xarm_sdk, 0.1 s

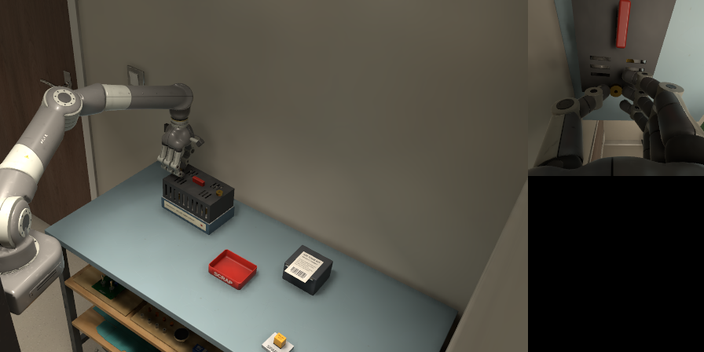R 758 -91 160, -2 0 -100, -98 22 2, 20, tips 0 -22 176, 30 19 178, 0 21 178, -30 18 178. Base. Camera -629 -861 1272, 77 25 -58, 37 -93 9
arm.set_servo_cartesian([758.0, -91.5, 159.8, 178.9, 0.0, -102.6])
arm.set_gripper_position(110)
arm.move_thumb(0.0, -22.5, 176.0)
arm.move_index(30.3, 18.7, 178.0)
arm.move_middle(0.0, 20.6, 178.3)
arm.move_ring(-30.3, 18.5, 178.0)
base.move(0.0, 0.0, 0.0)

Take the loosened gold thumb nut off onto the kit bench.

arm.set_servo_cartesian([757.9, -91.4, 159.5, 178.9, 0.0, -102.1])
arm.set_gripper_position(17)
arm.move_thumb(0.0, -11.3, 172.0)
arm.move_index(30.3, 15.6, 176.4)
arm.move_middle(0.0, 15.0, 176.3)
arm.move_ring(-30.3, 15.9, 176.4)
